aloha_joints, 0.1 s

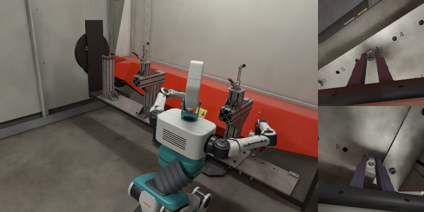R joints 98 34 -109 64 -78 80 -166, 586 -280 48, 0 0 -100, -23 97 0, 23. L joints 105 35 -127 55 117 -75 168, 598 357 55, 0 0 -100, -42 -91 0, 23. Torso joints 38. Base. Camera -1031 -662 1043, 71 58 -41, 66 -75 7
[1.830, 0.604, -2.216, 0.958, 2.045, -1.305, 2.931, 0.18, 1.702, 0.600, -1.897, 1.122, -1.363, 1.394, -2.890, 0.18, 0.038, 0.000, 0.000, 0.000]

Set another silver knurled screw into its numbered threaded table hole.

[1.825, 0.601, -2.214, 0.952, 2.045, -1.304, 2.929, 0.11, 1.702, 0.600, -1.897, 1.122, -1.364, 1.393, -2.890, 0.11, 0.039, 0.000, 0.000, 0.000]
